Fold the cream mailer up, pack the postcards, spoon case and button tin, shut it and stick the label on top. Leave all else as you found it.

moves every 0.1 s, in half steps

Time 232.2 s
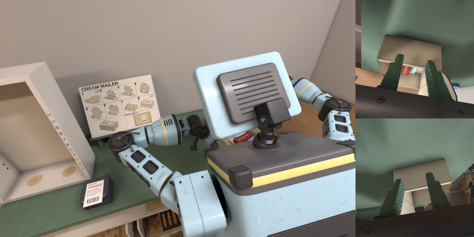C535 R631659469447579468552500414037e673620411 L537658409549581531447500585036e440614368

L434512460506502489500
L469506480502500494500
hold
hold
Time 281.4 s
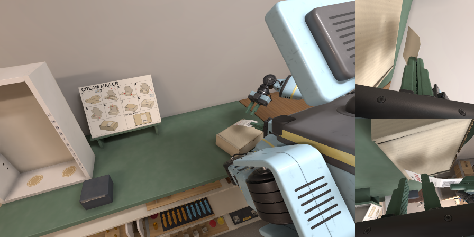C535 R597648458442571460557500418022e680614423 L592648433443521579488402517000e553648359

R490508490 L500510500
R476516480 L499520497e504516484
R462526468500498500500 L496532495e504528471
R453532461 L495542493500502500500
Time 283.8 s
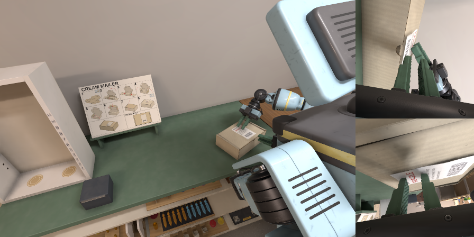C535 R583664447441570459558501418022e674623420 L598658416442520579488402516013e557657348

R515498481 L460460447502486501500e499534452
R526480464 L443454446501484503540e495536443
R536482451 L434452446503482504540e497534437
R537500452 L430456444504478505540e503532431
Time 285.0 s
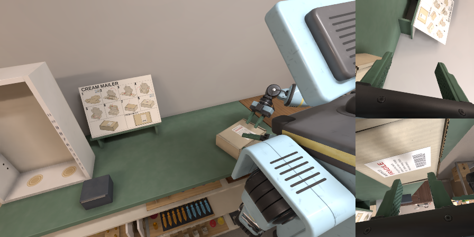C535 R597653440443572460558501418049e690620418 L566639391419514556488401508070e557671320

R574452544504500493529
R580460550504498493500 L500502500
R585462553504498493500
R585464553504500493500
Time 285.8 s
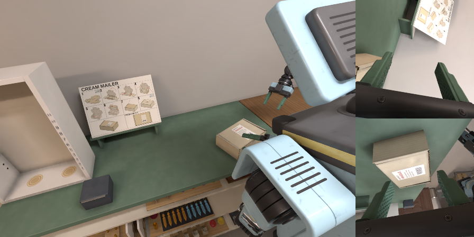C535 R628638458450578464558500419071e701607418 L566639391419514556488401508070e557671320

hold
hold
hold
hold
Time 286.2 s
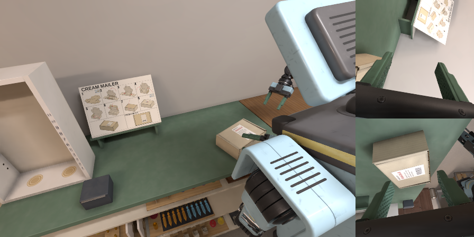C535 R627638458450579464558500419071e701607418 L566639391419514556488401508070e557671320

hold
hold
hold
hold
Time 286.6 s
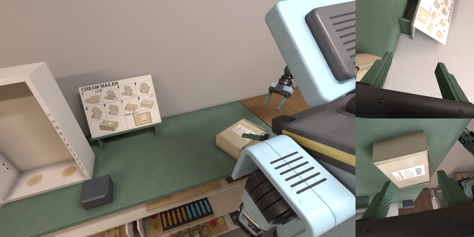C535 R627638458450579464558500419071e701607418 L566639391419514556488401508070e557671320

done
